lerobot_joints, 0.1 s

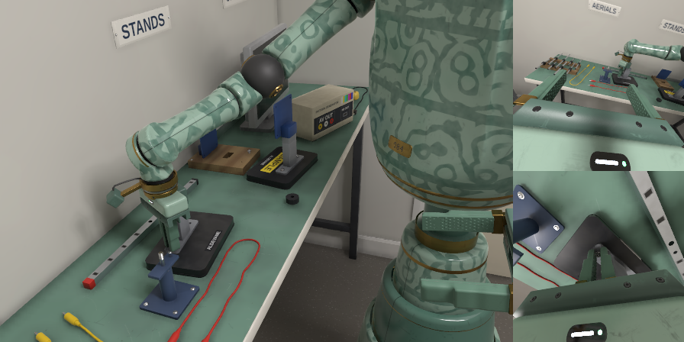R joints 53 10 -48 46 72 -100 40, 551 -169 35, -1 1 -100, 28 -96 -1, 10. L joints -44 48 22 128 -53 32 -99, 343 292 257, 74 -67 -12, -67 -74 -2, 110. Torso joints 448. Base. Camera 645 570 567, -32 -82 -47, -92 39 -7
{"right_j1.pos": 52.7, "right_j2.pos": 9.7, "right_j3.pos": -48.4, "right_j4.pos": 46.5, "right_j5.pos": 71.5, "right_j6.pos": -99.6, "right_j7.pos": 39.5, "right_grip.pos": 9, "left_j1.pos": -44.2, "left_j2.pos": 47.9, "left_j3.pos": 22.4, "left_j4.pos": 127.6, "left_j5.pos": -53.0, "left_j6.pos": 31.7, "left_j7.pos": -98.9, "left_grip.pos": 100, "t1.pos": 447.8, "forward.pos": 0.0, "left.pos": 0.0, "turn_left.pos": 0.0}

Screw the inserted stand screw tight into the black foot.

{"right_j1.pos": 53.0, "right_j2.pos": 9.8, "right_j3.pos": -49.1, "right_j4.pos": 46.4, "right_j5.pos": 72.1, "right_j6.pos": -99.5, "right_j7.pos": 29.2, "right_grip.pos": 22, "left_j1.pos": -44.2, "left_j2.pos": 47.8, "left_j3.pos": 22.4, "left_j4.pos": 127.6, "left_j5.pos": -53.0, "left_j6.pos": 31.7, "left_j7.pos": -98.9, "left_grip.pos": 100, "t1.pos": 447.8, "forward.pos": 0.0, "left.pos": -0.2, "turn_left.pos": 0.0}
